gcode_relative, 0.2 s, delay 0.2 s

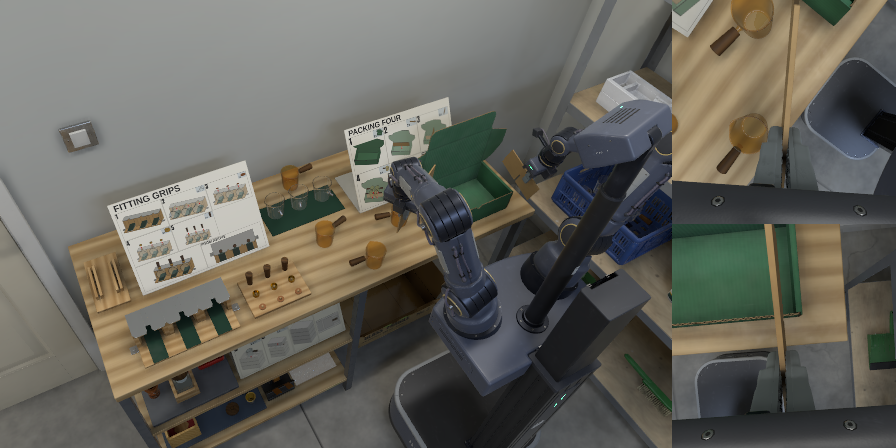R 355 -279 1061, 30 0 -96, 1 -100 0, 3. L 386 185 1088, 11 -19 -98, -84 -54 1, 3. Base. Camera -431 913 2323, 54 -33 -77, -47 -88 5

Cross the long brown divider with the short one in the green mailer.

T1 G91 G1 X0.0 Y0.0 Z0.0 A0.0 B0.0 C0.0 S0.1
T2 G91 G1 X17.9 Y-40.2 Z-11.6 A-0.6 B-0.3 C-5.6 S0.3
